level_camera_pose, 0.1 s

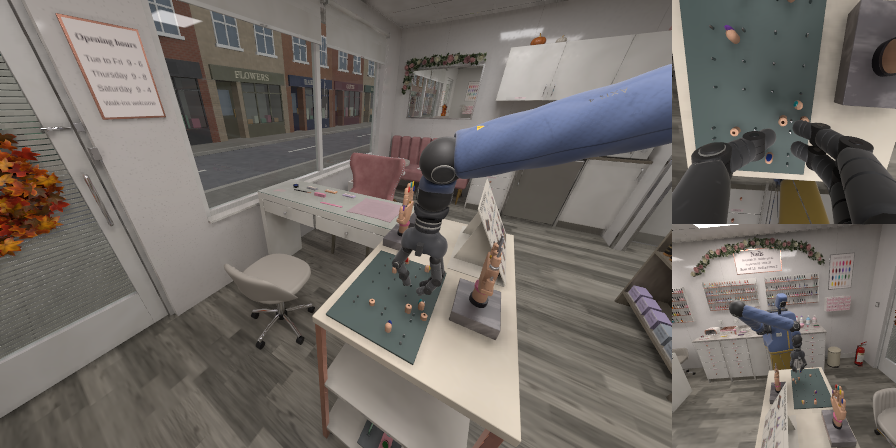R 223 447 484, 0 100 0, 83 0 -55, 20, tips 0 -22 177, 15 21 178, -15 20 178. Camera 1412, 0 47 88, 100 0 0
R556612371500600500583500445020t500500500i500500500m500500500

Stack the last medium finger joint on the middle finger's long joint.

R554620371499600500583501445020
